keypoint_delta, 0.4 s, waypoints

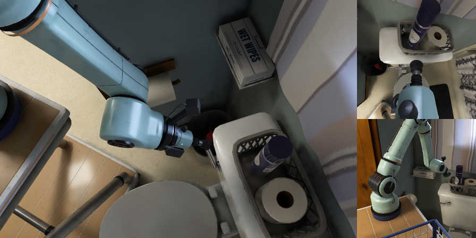R 19 595 167, 78 63 -4, 32 -45 -83, 40. Camera 1598, -7 93 36, 100 8 0

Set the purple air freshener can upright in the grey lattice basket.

done
